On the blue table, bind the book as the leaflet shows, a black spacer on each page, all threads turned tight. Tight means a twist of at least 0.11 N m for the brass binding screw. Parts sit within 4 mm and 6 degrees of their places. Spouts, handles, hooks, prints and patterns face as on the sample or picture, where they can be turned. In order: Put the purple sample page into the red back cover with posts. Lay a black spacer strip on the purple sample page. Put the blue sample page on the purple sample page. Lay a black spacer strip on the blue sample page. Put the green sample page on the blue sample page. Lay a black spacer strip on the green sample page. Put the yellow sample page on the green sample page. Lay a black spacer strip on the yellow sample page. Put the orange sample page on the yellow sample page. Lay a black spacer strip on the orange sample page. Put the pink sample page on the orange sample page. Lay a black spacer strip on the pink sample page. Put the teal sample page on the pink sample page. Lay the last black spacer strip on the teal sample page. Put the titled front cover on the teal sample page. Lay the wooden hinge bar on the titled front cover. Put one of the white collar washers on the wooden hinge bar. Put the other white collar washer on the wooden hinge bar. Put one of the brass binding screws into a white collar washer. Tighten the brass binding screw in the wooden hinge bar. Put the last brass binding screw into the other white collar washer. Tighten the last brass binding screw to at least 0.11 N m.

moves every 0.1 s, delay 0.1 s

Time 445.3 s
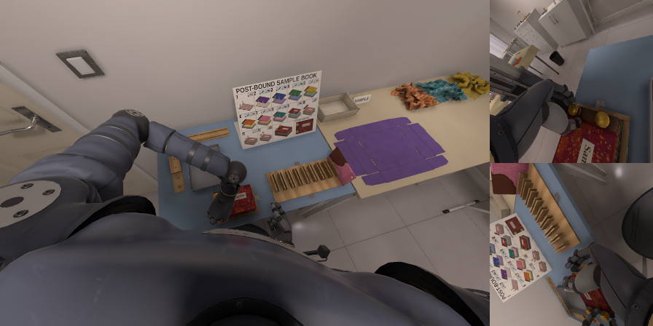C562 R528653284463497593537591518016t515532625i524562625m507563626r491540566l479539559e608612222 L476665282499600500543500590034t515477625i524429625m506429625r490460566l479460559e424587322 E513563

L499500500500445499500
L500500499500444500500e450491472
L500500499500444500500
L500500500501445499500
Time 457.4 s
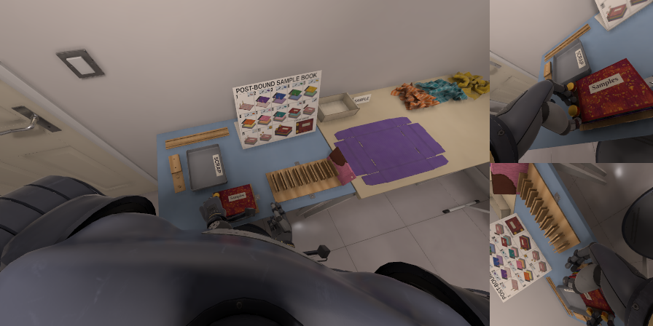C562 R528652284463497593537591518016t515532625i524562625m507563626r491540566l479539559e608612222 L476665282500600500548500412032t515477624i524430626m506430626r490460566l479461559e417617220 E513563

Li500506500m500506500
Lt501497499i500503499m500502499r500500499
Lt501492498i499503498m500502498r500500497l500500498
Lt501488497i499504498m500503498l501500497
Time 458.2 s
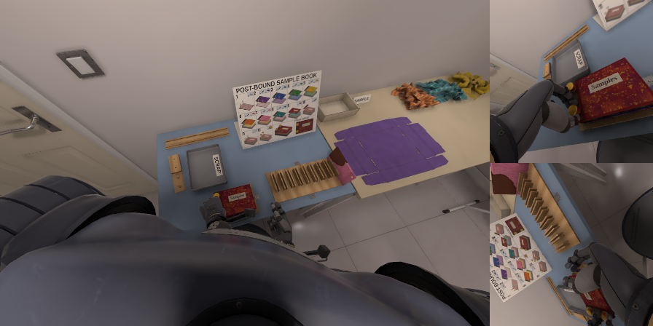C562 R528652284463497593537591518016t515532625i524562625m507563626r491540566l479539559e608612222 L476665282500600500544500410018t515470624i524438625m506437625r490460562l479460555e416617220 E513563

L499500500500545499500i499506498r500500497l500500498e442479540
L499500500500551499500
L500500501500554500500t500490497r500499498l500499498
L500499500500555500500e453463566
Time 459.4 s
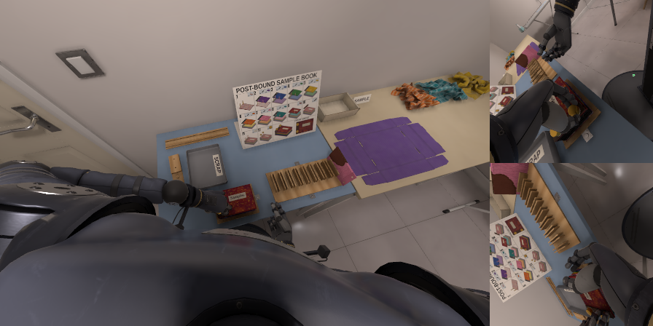C562 R528652284463497593538591518016t515532625i524562625m507563626r491540566l479539559e608612222 L476665282500600500401500517018t515470624i523438625m506437625r490458556l478459551e380583287 E513563

L501500501500544500500
L501500500499540500500
L501499500499534500500
L501499500499524500500
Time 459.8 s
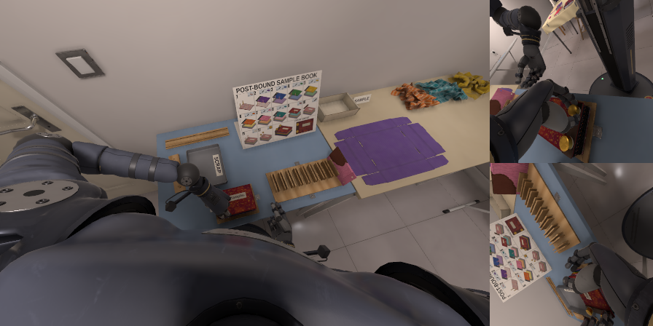C562 R528652284463497593537591518016t515532625i524562625m507563626r491540566l479539559e608612222 L475665282501600500423500563018t515470624i523438625m506437625r490458556l478459551e387581298 E513563

L501499500500512500500
hold
Lt498490497r500499499
hold
Lt499483495i499509497m500508497r500500501
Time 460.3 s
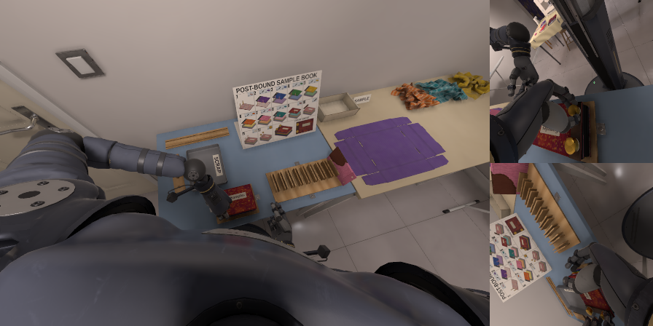C562 R528652284463497593537591518016t515532625i524562625m507563626r491540566l479539559e608612222 L476665282501600500434501575018t515470624i523438625m506437625r490457556l478459551e391582303 E513563

L500500499t500474490i498513495m499512494r500500501
L500500499500507501500i498514495
L500500499500520501500t500473490m499512495r500499499
L501500499500532500500t501473490
L501500500500540500500
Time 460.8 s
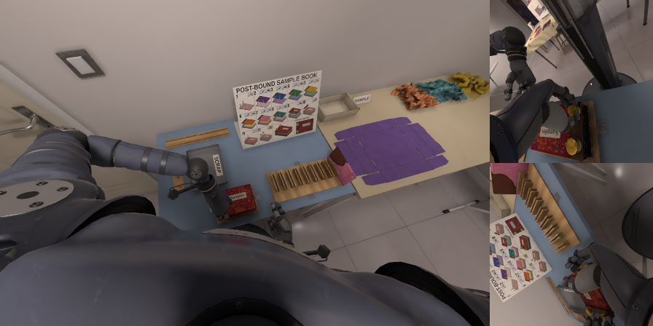C562 R528652284463497593538591518016t515532625i524562625m507563626r491540566l479539559e608612222 L476665282500600500444500583016t515469624i524439625m505438624r490457556l478458551e394583305 E513563

L501500500500544500500e539505528
L500500499500546500500t497475491i498512496m501510496
L500500499500542500500t494477491m501508497
L500500500500532500500t493478492i498511496
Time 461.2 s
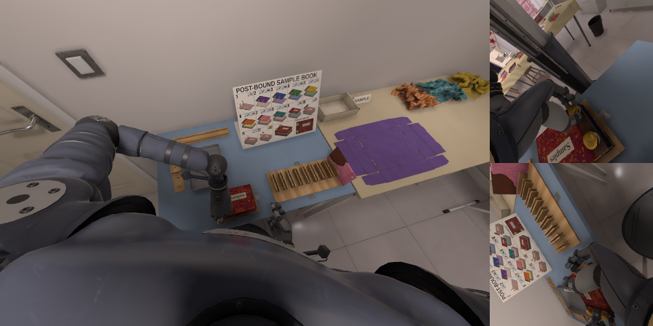C562 R528652284463497593537591518016t515532625i524562625m507563626r491540566l479539559e608612222 L476665282501600500503500600015t520469624i524439625m505439624r490457556l478459551e409585316 E513563

L500500500500520501500t491480493i498510497m501507497
L500500500500509501500t489482493i499510497
L501500500500503500500t490483494i499507498
Lt490484494i499506498
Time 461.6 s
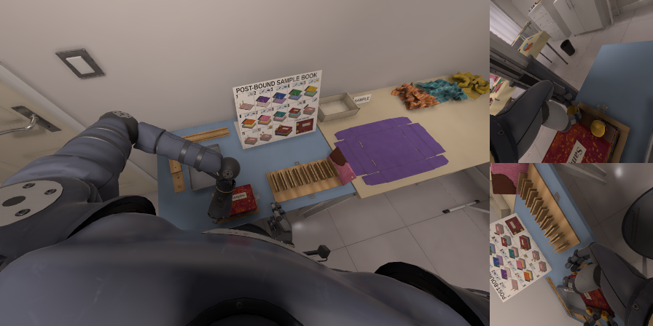C562 R528652284463497593537591518016t515532625i524562625m507563626r491540566l479539559e608612222 L475665282500600500535500594014t519468624i524441625m506437625r490457556l478459551e418586320 E513563

Li499505498
L502500499t495492497i500502499m500505498
Lt501500500i501500500m500501500
Lt500501500i500499500m500499500
Lt499502500i500497500m500497500
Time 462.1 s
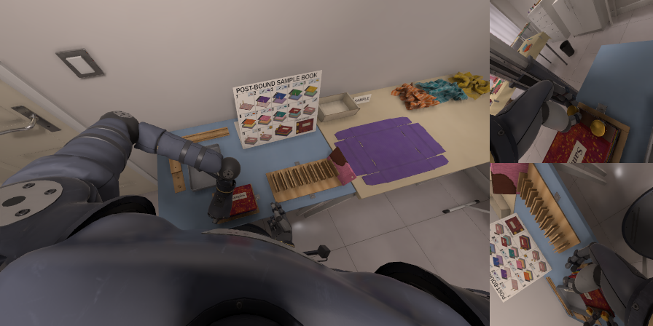C562 R528652284463497593538591518016t515532625i524562625m507563626r491540566l479539559e608612222 L475665282500600500535500594016t520469624i525440625m506436626r490457556l478459551e418586320 E513563

Lt499503500i500496500m500496500
Lt499503500i500496500m500496500
Lt499503500m500498500
Lt498502500i499497500r500502502l500501501
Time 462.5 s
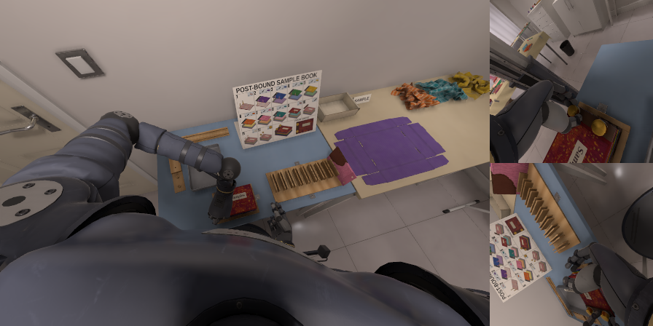C562 R528652284463497593537591518016t515532625i524562625m507563626r491540566l479539559e608612222 L476665282500600500535500594024t519473624i524436625m506432626r490457556l478459551e418587320 E513563

Lt497501500i499497500r500502504l500501503
Lr500502507l500501503
L500500500500493500500l501501506
L500499500500481500500t499501500r500500502l501501504
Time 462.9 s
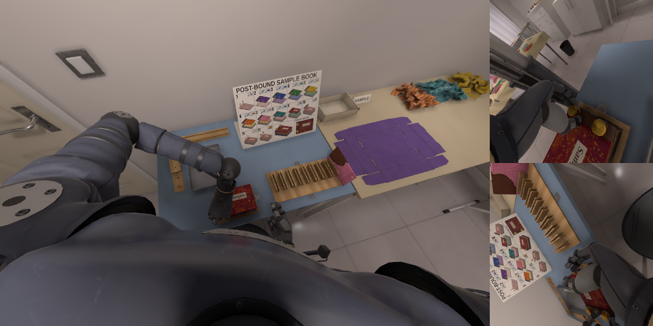C562 R528652284463497593537591518016t515532625i524562625m507563626r491540566l479539559e608612222 L476665282500600500534500594027t516474624i524432625m506431626r490459562l478460554e418587320 E513563

L500499500500470500500i500499501r500500502l500500503
L499500500500463500500r500500502l500500502e466494483
L499500500500464500500t499500500
L500499500500471500500r500500502
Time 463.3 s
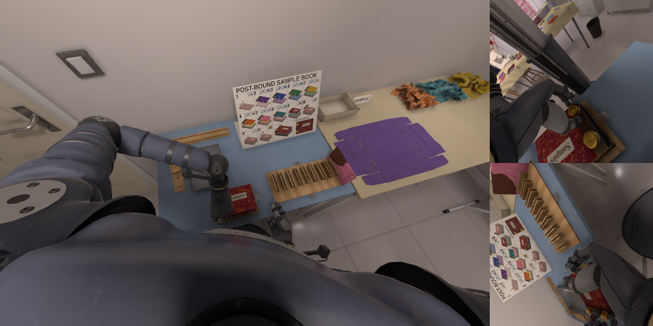C562 R528652284463497593538591518016t515532625i524562625m507563626r491540566l479539559e608612222 L476665282500600500489500599029t516475624i524431626m506431626r490459564l478460559e407586315 E513563

L500500500500481500500
hold
hold
hold
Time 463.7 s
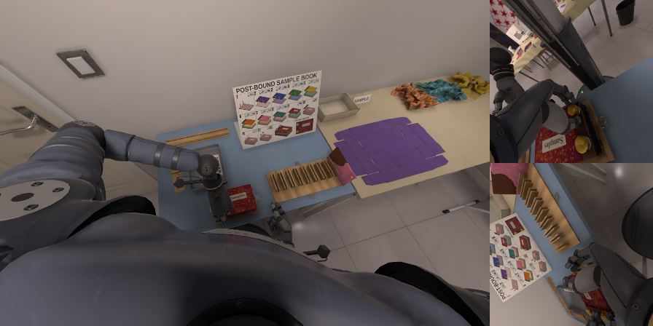C562 R528652284463497593537591518016t515532625i524562625m507563626r491540566l479539559e608612222 L476665282500600500467500594029t515475624i524431626m506431626r490459566l479461559e400584310 E513563

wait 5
L500501499t500496501i500506500m500506500
L499501499t500496501
Lt500495500i500507500m500506500
Lt500498499i500502499m500502499
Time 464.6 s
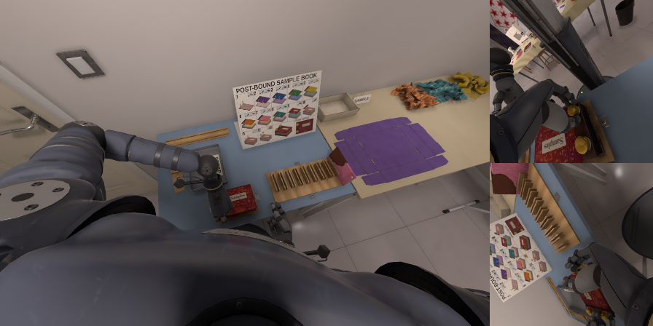C562 R528652284463497593537591518016t515532625i524562625m507563626r491540566l479539559e608612222 L476665282500600500467500594022t515472625i524436626m506435626r490459566l479461559e400585310 E513563

Lt501489497i499505498m500505498r500500499l500500499
L500501500500501500500t501482494i499507497m500508496r500500497l501500497
L500500500500510500500t502482494i499508497
L500500500500521500500t502482494m500509496r500500497l501499497
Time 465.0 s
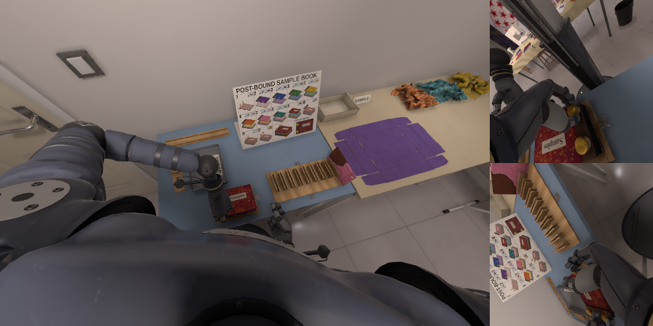C562 R528652284463497593538591518016t515532625i524562625m507563626r491540566l479539559e608612222 L475665282500600500469500595017t515470624i524439625m506437625r490459564l479461557e400585310 E513563

L500500500500529500500t501480493i498509497m500510496r500500497
L500500500500533500500t499477491i498511496m500511495l500500498
L500499500500529500500t498474490i498513496m499513495r499500497l500500498e528501516
L501499500500521500500t496473489i498513495m499513494l500500498
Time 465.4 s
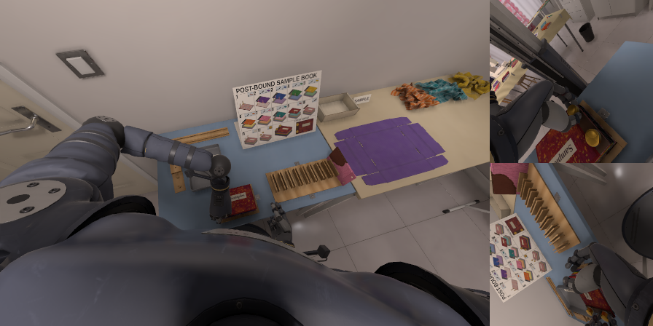C562 R528652284463497593537591518016t515532625i524562625m507563626r491540566l479539559e608612222 L475665282500600500511500599015t521468624i523439625m506438625r491459561l479460555e409586315 E513563

L500499500500511500500r500499497l500499498
Lt492475490m501511495l500499498
Lt491477491i498512496m501510495r500499498
Lt490478491l500499499
Lt490479492i499511497m501509496r499499499
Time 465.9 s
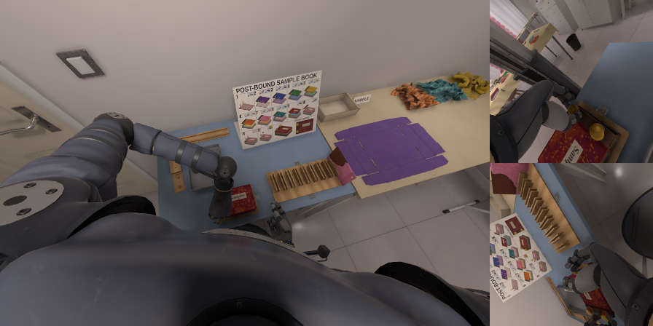C562 R528652284463497593537591518016t515532625i524562625m507563626r491540566l479539559e608612222 L475665282500600500524500597014t522468624i523439625m505439625r490458557l478458551e415586318 E513563

Lt489480492i499510496
L500499499t488481493i499510497m501508497r500499499
Lt487482493i498509497r500499499
L501499499i499505499m500510496
Lt491483494i499503499
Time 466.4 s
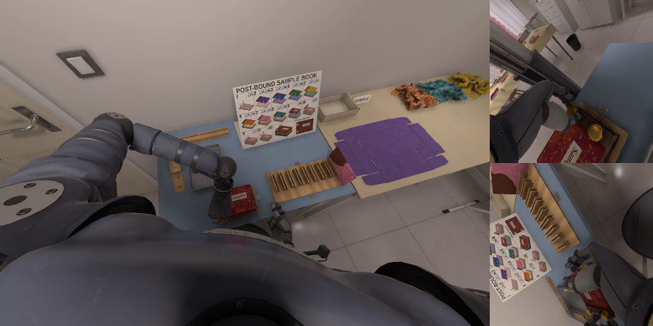C562 R528652284463497593538591518016t515532625i524562625m507563626r491540566l479539559e608612222 L475665282500600500524500597014t518468624i523442624m506437625r490457556l478458551e415586318 E513563

hold
hold
L503499499500505500500t491482493
L503499499500510500500t491481492m500511495
L503499499500512500500i500504498
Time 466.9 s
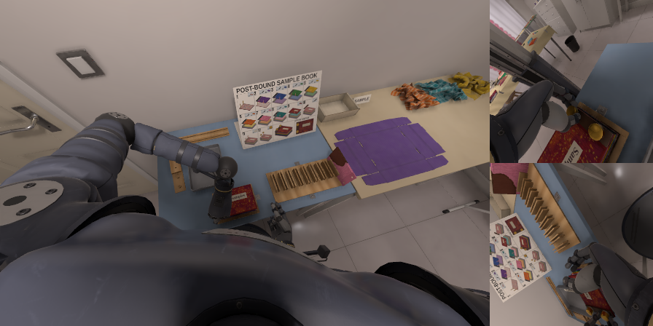C562 R528652284463497593538591518016t515532625i524562625m507563626r491540566l479539559e608612222 L475665282500600500529500596015t517469624i523441624m506437625r490457556l478458551e416586319 E513563

L504499499500512499500t490480492i499505498m500512495
L504499498500511499500t491479492m499514494
L504499498500510499500t491478491i499505498m499515493
L505500498500507500500m499516493
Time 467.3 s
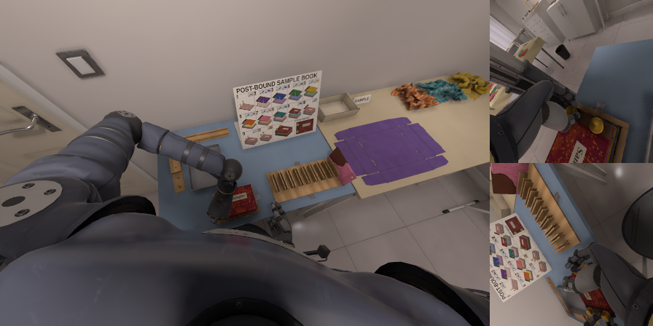C562 R528652284463497593538591518016t515532625i524562625m507563626r491540566l479539559e608612222 L475665282500600500544500590012t518466623i523443624m506435626r490457556l478458551e420587320 E513563

Lt490480491
L504500498
hold
hold
Lt495487495i500502499m500513494
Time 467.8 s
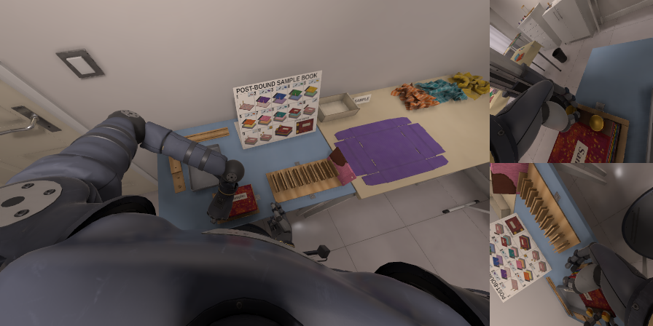C562 R528652284463498593538591518016t515532625i524562625m507563626r491540566l479539559e608612222 L475665282499600500547500588011t518465623i523443623m506435626r490457556l478458551e422587321 E513563

Lt497495499i500501500m500505499
Lt500501500i500499500m500499500
Lt499502500i500498500m500498500
Lt498503500i500497500m500497500
Lt498503500i500497500m500496500
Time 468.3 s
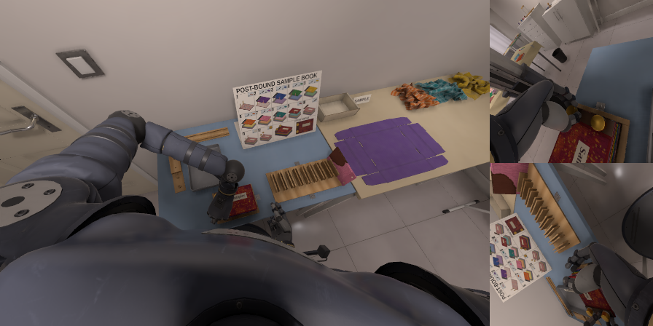C562 R528652284463497593538591518016t515532625i524562625m507563626r491540566l479539559e608612222 L475665282500600500548500588016t520468623i524441624m506434626r490457556l478458551e422587321 E513563

Lm500498500
Lt498500499i499499500
Lt498499499
hold
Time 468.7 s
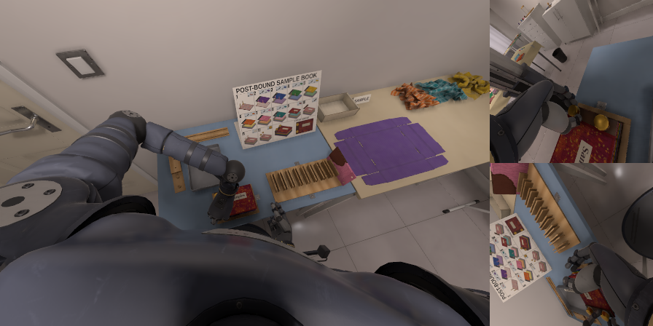C562 R528652284463497593537591518016t515532625i524562625m507563626r491540566l479539559e608612222 L476665282500600500548500588023t518472623i524437624m506431626r490457556l478458551e422587321 E513563

L500500500500498500500
L500499500500485500500t499498500
L499498500500471500500i500501499
L498499500500459500500t499497500
L499500500500454500500t500497499e456494479
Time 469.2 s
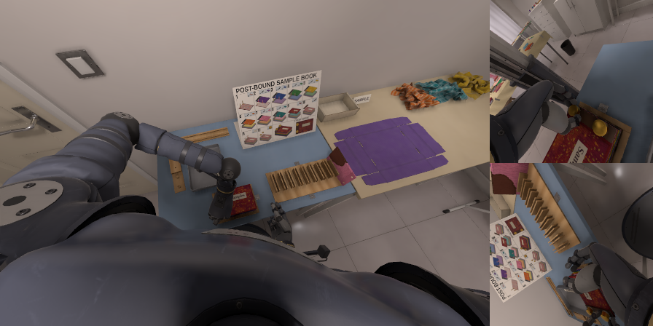C562 R528652284463497593537591518016t515532625i524562625m507563626r491540566l479539559e607612222 L476665282500600500528500596023t517472623i523437624m506431626r490457556l478458551e416587319 E513563

L499500500500460499500t501497499
L500499500500471499500i500501500
L501500500500484500500i500502500
L501500500t501498500
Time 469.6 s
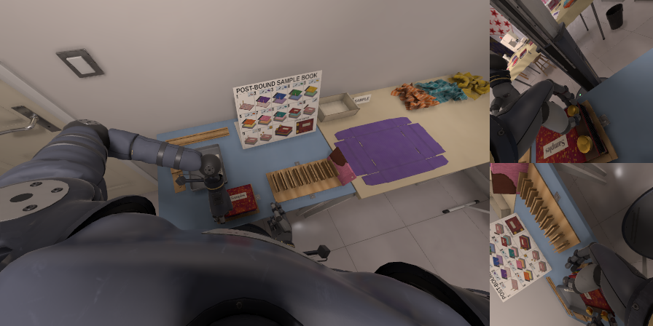C562 R528652284463497593538591518016t515532625i524562625m507563626r491540566l479539559e608612222 L476664282500600499471501596022t517471623i524437623m506431626r490457556l478458551e401585310 E513563

hold
hold
L500500501t498503501i500496502m500505500r500503510l501503509
L501500502t498504501i500495502m500506500
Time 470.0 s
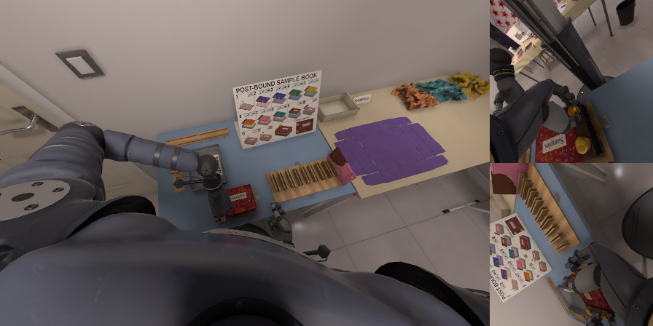C562 R528652284463497593537591518016t515532625i524562625m507563626r491540566l479539559e608612222 L476664282500600500467501594021t517471623i524438624m506431626r490457556l478458551e399584309 E513563

Lm500506499
Lt499496499i499502499m500503498l500500501
Lt501483496i499509498m500508496r500499498l500500498
Lt502473491i498514496m499513494r500500497
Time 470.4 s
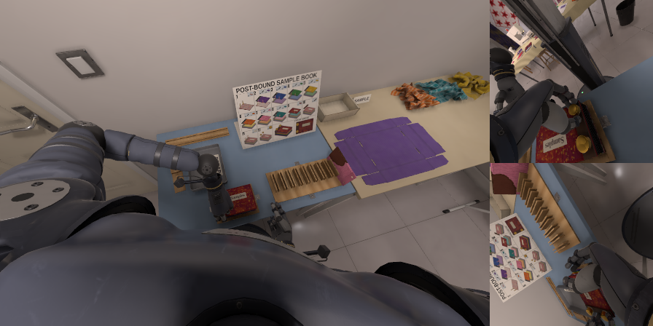C562 R528652284463497593537591518016t515532625i524562625m507563626r491540566l479539559e608612222 L476664282500600499467501594024t516473624i524434625m506435626r490460566l479461560e400584310 E513563

Lr500500497l501500497
L500500500500501500500t501483494i499509497m500509496r500500497
L500500500500508500500r500500497l501499497
L500500500500515500500r500500497
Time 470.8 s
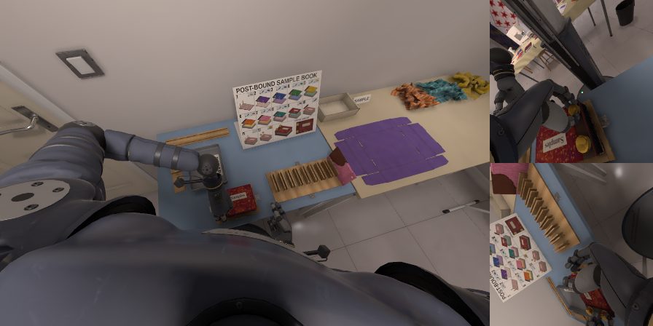C562 R528652284463497593538591518016t515532625i524562625m507563626r491540566l479539559e608612222 L476665282500600500467501594017t515468623i524436625m506437625r490460562l479461556e400585310 E513563

L500500500500518500500t501482494i498510497m500510496r500499497l500500498
L499500500500519500500t500479492i498512496m500511495r500499497l500500498
L499500499500519500500t499476491i498513496m500512495l500500498e518500512
L499500499500517500500t498475490i498514495r500499498l500499498
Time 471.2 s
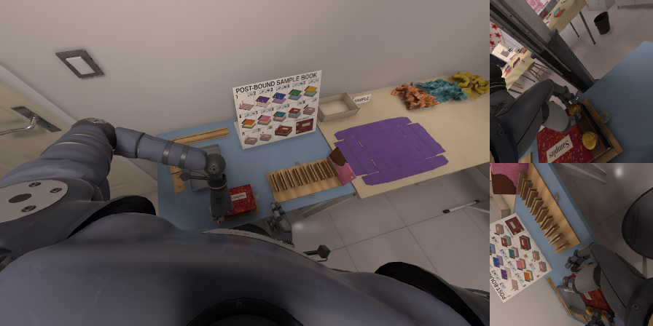C562 R528652284463497593537591518016t515532625i524562625m507563626r491540566l479539559e608612222 L476665282500600500491500600017t519468623i524436625m506438624r490459559l479460554e405586313 E513563

L499500500500511500500
Lt495475489m500510495r500499499l500499499
hold
hold
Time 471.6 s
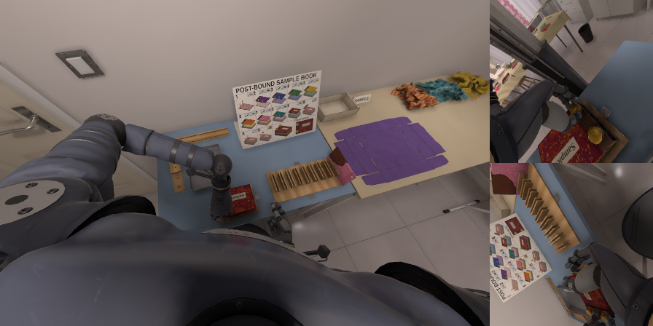C562 R528652284463497593537591518016t515532625i524562625m507563626r491540566l479539559e607612222 L476665282501600500507500600016t521468623i524435625m506439624r490458557l478459552e410586316 E513563

Rt500496500i500504501m500503500 Lt496482494i498511497m500507497r500499499
Rt500488500i500512501m500512500 Lt498494498i499504499m500503499r500499500
Rt500481500i500519500m500518500 Lt500501500i500499500m500499500r500501500
Lt500502500i501498500m500498500r500501500
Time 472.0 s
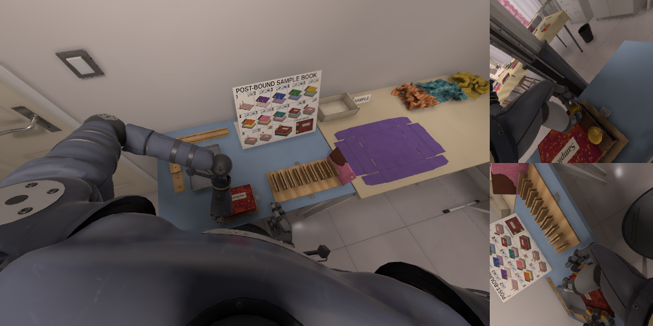C562 R528652284463497593537591518025t515527625i524567626m507567626r491540566l479539559e608612222 L476665282501600499507501600016t521468623i523435625m506439624r490457556l478459551e410586316 E513563

Lt500503500i500497500m500496500
Lt500503500i500496500m500496500
Lt497513501i500488500m501485500r500501502l500500503
Lt496516501i500487500m501483500r500501506l500501503
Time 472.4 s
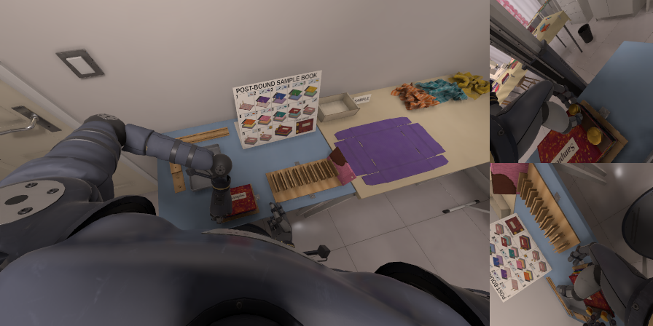C562 R528652284463497593537591518054t515512625i524582625m507581626r491540566l479539559e608612222 L476665282501600500508500600024t521472623i524431625m505435625r490458556l478459551e410586317 E513563

Lt495513500r500501505l501502506
Lt496507500m500495500
Lr500500502l500501504
Lr500500502l500500502
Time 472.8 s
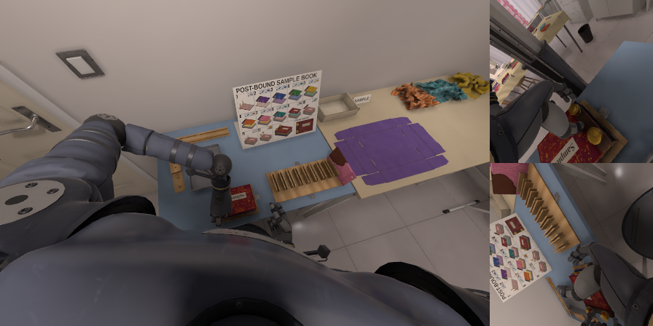C562 R528652284463497593537591518055t515512625i524582625m507581626r491540566l479539559e608612222 L476665283501600500508500600054t516487624i524419625m506418625r491460562l479461557e410586317 E513563

L500498499
L500491499r500500502
L501483499l500500501
L506478498r499500502
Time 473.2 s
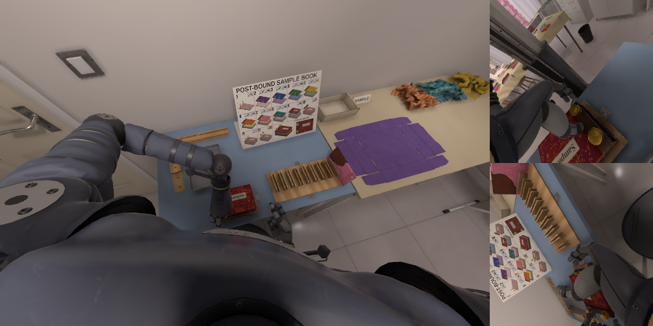C562 R528652284463497593537591518055t515512625i524582625m507581626r491540566l479539559e608612222 L476663282501600500507500600055t515489624i524419625m506418625r491460564l479461559e410585317 E513563

L511476495
L520473491r500500501
L527472487
L529472487
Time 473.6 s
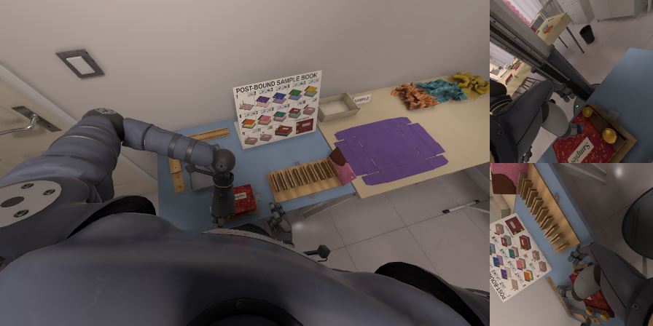C562 R528652284463497593538591518055t515512625i524582625m507581626r491540566l479539559e608612222 L481653280501600500507500600055t515489624i524419625m506418625r490460566l478461560e413583319 E513563

L526474488
L520480490
L514486493
L508492496500500500500
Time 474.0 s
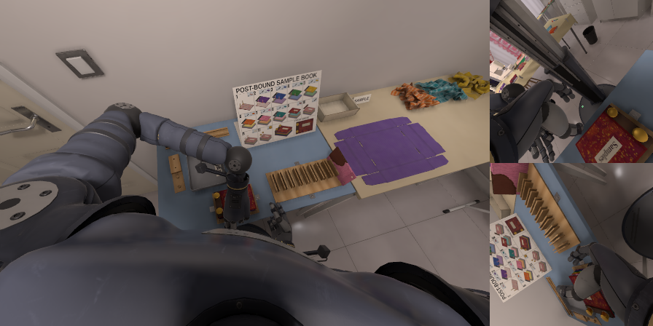C562 R528652284463497593537591518055t515512625i524582625m507581626r491540566l479539559e608612222 L491642275500600500508500600055t515489624i524418625m506418625r490460566l478461560e423583324 E513563

hold
hold
hold
hold
hold
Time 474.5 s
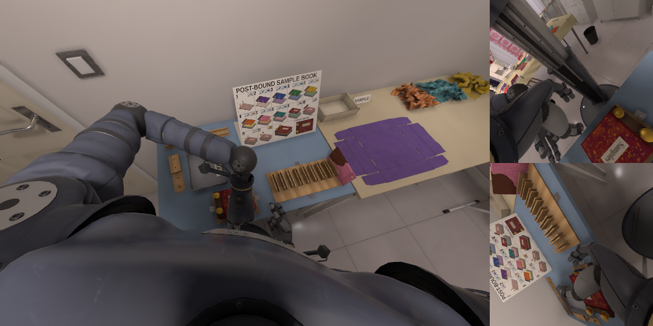C562 R528652284463497593537591518055t515512625i524582625m507581626r491540566l479539559e608612222 L494640274500600500508500600055t515489624i524418625m506418625r490460566l478461560e426583325 E513563

L500501501
hold
hold
hold
hold
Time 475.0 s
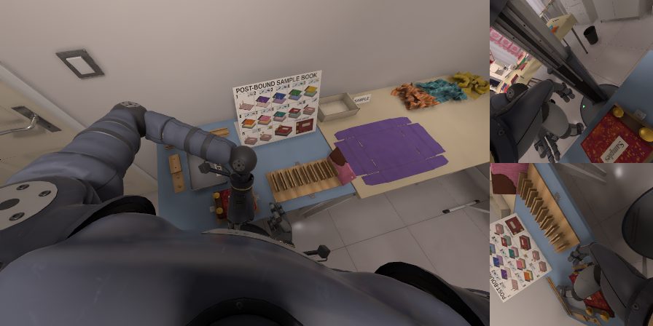C562 R528652284463497593537591518055t515512625i524582625m507581626r491540566l479539559e608612222 L494640274500600500508500600055t515489624i524418625m506418625r490460566l478461560e426583325 E513563

hold
hold
hold
hold
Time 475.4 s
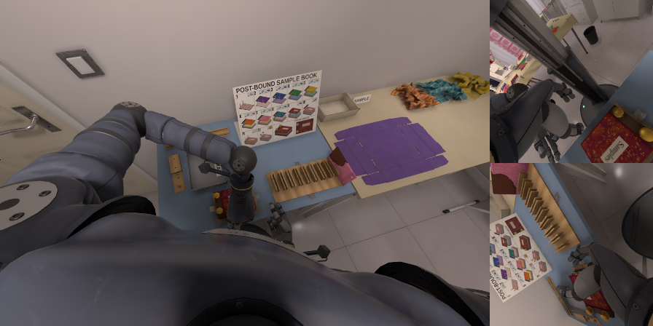C562 R528652284463497593537591518055t515512625i524582625m507581626r491540566l479539559e608612222 L494640274500600500508500600055t515489624i524418625m506418625r490460566l478461560e426583325 E513563

hold
hold
hold
hold
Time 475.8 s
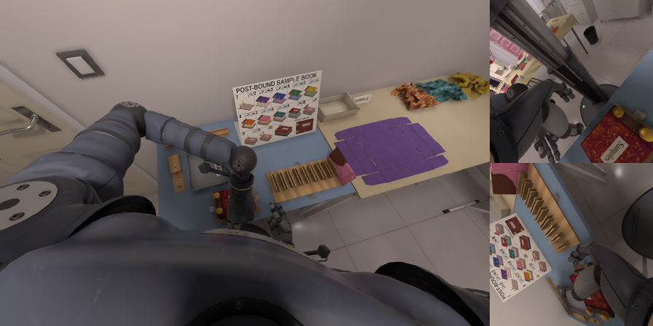C562 R528652284463497593537591518055t515512625i524582625m507581626r491540566l479539559e608612222 L494640274500600500508500600055t515489624i524418625m506418625r490460566l478461560e426583325 E513563

done
